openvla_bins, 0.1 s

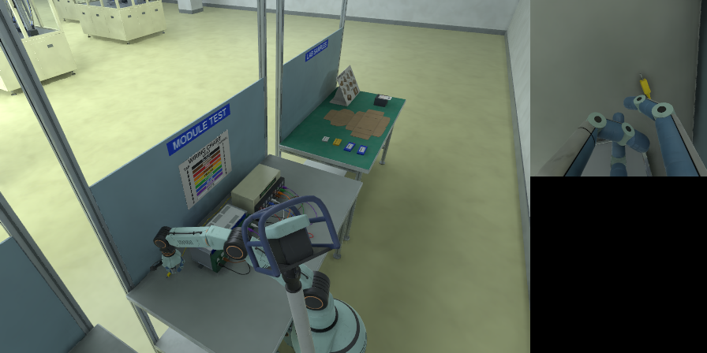R -435 463 1525, 1 79 62, -24 -60 76, 26, tips 0 29 102, 15 9 146, -15 8 146. Base. Camera 1350, -1 -79 -61

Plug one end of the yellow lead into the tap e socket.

127 128 128 120 138 134 47 128 128 128 128 128 128 128 128 128 128 128 128
